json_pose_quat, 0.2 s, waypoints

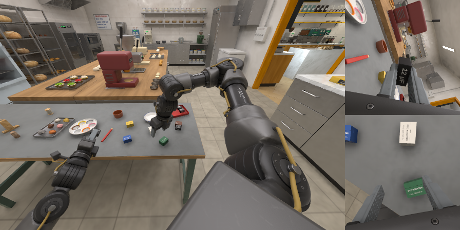R 492 -348 937, 30 6 -95, -1 -100 -6, 67. L 669 -95 980, 78 -63 0, -32 -39 86, 19. Camera 110 -63 1390, 56 -58 -59, -72 -69 0
{"right": {"position": [0.492, -0.348, 0.937], "rotation": [0.030, -0.988, 0.009, -0.153], "gripper": 0.067}, "left": {"position": [0.669, -0.095, 0.980], "rotation": [0.539, 0.694, 0.127, 0.460], "gripper": 0.019}}

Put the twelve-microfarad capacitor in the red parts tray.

{"right": {"position": [0.579, -0.278, 0.961], "rotation": [0.079, -0.969, 0.129, -0.194]}, "left": {"position": [0.670, -0.095, 0.979], "rotation": [0.538, 0.695, 0.125, 0.460], "gripper": 0.000}}
